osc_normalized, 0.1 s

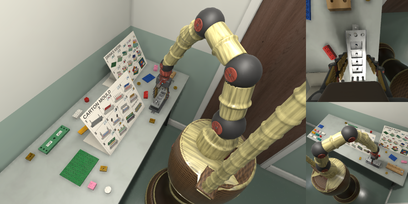R 470 -251 68, -1 0 -100, -99 -16 1, 68. Base. Camera 99 542 993, 31 -58 -75, -81 -58 11

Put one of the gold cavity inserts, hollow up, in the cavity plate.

[0.003, -0.003, 0.075, 0.000, 0.000, 0.000, -0.02, 0.000, 0.000, 0.000]
